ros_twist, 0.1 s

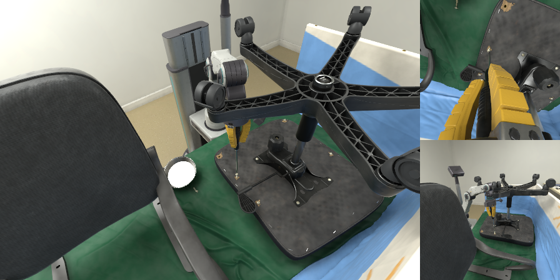R 471 -190 1014, 12 -6 -99, -53 84 -11, 16. Camera 837 -494 1549, -59 33 -74, 56 82 -9

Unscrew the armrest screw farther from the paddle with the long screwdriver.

twist: {linear: {x: -0.007, y: -0.006, z: 0.008}, angular: {x: 0.00, y: 0.00, z: 0.00}}
gripper: {position: 0.004}
